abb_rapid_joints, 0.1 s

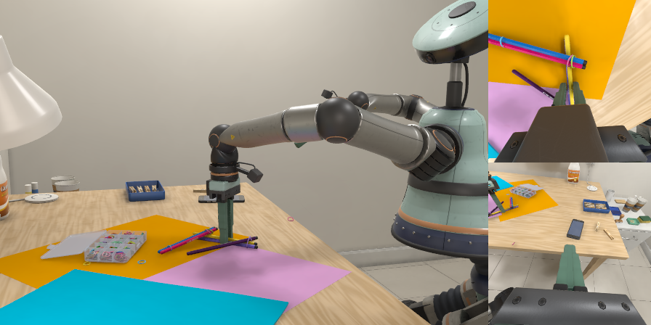R joints 105 50 -90 121 -107 45 38, 489 -46 172, 59 60 -54, 71 -70 -1, 0. L joints -45 118 32 84 112 -78 14, 440 455 18, -2 -1 -100, 8 -100 1, 13. Torso joints 127. Camera -229 1531 417, 49 -85 -17, -87 -50 0
T_ROB_R: MoveAbsJ [104.7,50.2,-89.6,121.1,-107.0,45.2,38.3], vmax, fine, tool0;
T_ROB_R: g_MoveTo 0.0;
T_ROB_L: MoveAbsJ [-45.3,118.3,32.3,84.4,112.4,-77.7,14.0], vmax, fine, tool0;
T_ROB_L: g_MoveTo 13.3;
Set_torso [126.5];

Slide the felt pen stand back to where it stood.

T_ROB_R: g_MoveTo 0.5;
T_ROB_L: MoveAbsJ [-45.3,117.6,32.2,85.1,111.8,-76.2,14.2], vmax, fine, tool0;
